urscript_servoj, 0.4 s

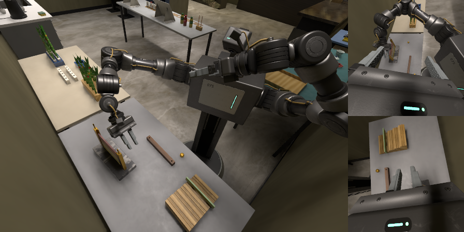R joints 117 58 -108 104 -52 28 -102, 553 -279 298, 21 60 -77, 95 -32 0, 24. L joints 125 19 -61 98 -56 37 -89, 362 -69 630, -10 -82 -57, -88 34 -33, 110. Torso joints 745. Base. Camera 857 29 944, -63 -25 -74, -42 91 6
servoj([2.0383, 1.0137, -1.8870, 1.8144, -0.9007, 0.4970, -1.7869]) # right
rq_move(199) # right
servoj([2.1887, 0.3391, -1.0615, 1.7023, -0.9816, 0.6541, -1.5579]) # left
rq_move(0) # left
set_torso([0.745])
set_base([0.000, 0.000, 0.0000])

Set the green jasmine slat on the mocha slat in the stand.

servoj([1.9268, 0.8627, -1.8250, 1.9568, -0.7663, 0.2631, -1.5390]) # right
servoj([2.1895, 0.3393, -1.0613, 1.7015, -0.9818, 0.6547, -1.5580]) # left
set_base([0.000, 0.000, -0.0003])
